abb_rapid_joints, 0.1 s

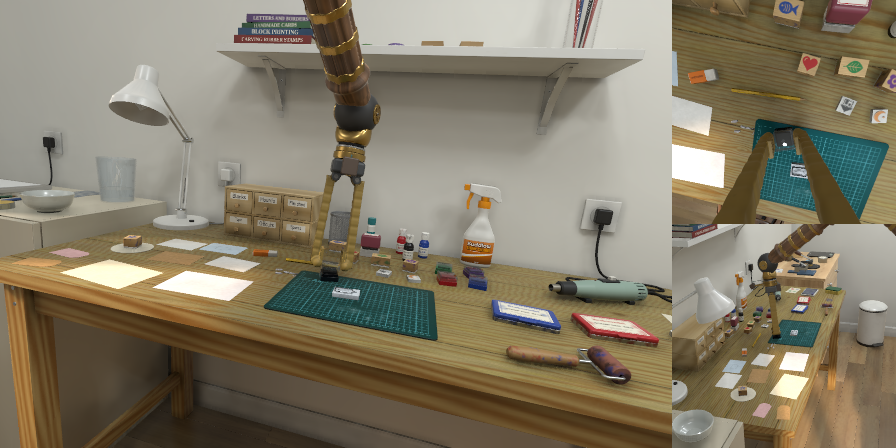R joints 8 42 87 3 58 -29, 934 -121 47, -12 6 -99, 33 -94 -10, 39. Camera 191 -308 282, 95 24 -20, 26 -96 8
MoveAbsJ [8.3,42.1,87.0,2.8,58.2,-29.5], vmax, fine, tool0;
g_MoveTo 38.6;

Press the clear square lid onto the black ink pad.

MoveAbsJ [8.4,42.3,87.2,2.7,57.8,-29.4], vmax, fine, tool0;
g_MoveTo 30.0;
